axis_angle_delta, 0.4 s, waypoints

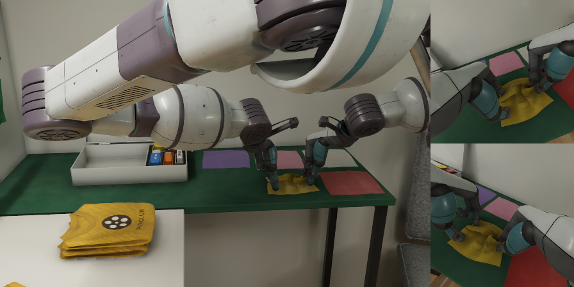R 510 -211 22, 7 26 -96, 96 -27 0, 0, tips 22 43 155, 26 62 154, 9 56 79. L 546 -110 20, -11 -26 -96, -93 37 0, 25, tips 22 -23 153, 23 -81 155, 9 -55 93. Base. Camera -345 500 519, 84 -41 -35, -44 -90 -1

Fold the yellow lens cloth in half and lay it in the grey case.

right position: 0.1 -0.1 -0.3; rotation: -0.49 -0.86 -0.16 0.2; thumb: 0.0 1.7 -0.4; index: 0.2 -0.8 -0.3; middle: 0.0 0.0 0.0
left position: 0.1 0.0 -0.1; rotation: -0.34 -0.93 0.15 0.2; gripper: 0.4; thumb: 0.0 -0.8 0.0; index: 0.1 0.8 0.0; middle: 0.0 0.0 0.0
base: 0.0 0.0 0.0
